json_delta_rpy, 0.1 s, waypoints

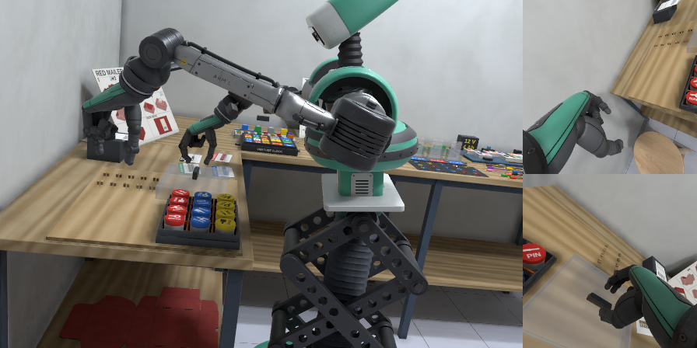R 430 -87 902, 0 0 -100, 100 8 0, 36, tips 14 22 124, 24 72 125, 6 73 125, -10 40 66, -22 39 59. L 478 459 1047, 1 0 -100, -91 42 -1, 36, tips 15 -11 124, 15 -82 126, 7 -43 74, -9 -40 66, -21 -39 59. Camera 169 1317 1298, 5 -96 -28, -99 -9 13

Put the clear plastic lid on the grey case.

{"right": {"position": {"x": 0.4, "y": 0.1, "z": -18.9}, "rotation": {"roll": 0.1, "pitch": -0.1, "yaw": 0.7}, "grip": 0.36, "thumb": {"thumb_x": 0.2, "thumb_y": 0.5, "thumb_z": 0.0}, "index": {"index_x": 0.0, "index_y": -0.9, "index_z": 0.0}, "ring": {"ring_x": 0.0, "ring_y": 0.0, "ring_z": 0.1}, "little": {"little_x": 0.2, "little_y": 0.0, "little_z": 0.0}}, "left": {"position": {"x": -0.5, "y": -1.1, "z": 0.6}, "rotation": {"roll": 0.3, "pitch": -0.1, "yaw": -0.5}, "index": {"index_x": 0.0, "index_y": 0.5, "index_z": 0.0}, "middle": {"middle_x": 0.0, "middle_y": -0.2, "middle_z": -0.3}, "ring": {"ring_x": -0.1, "ring_y": 1.1, "ring_z": -0.9}, "little": {"little_x": 0.5, "little_y": 0.0, "little_z": -0.3}}}
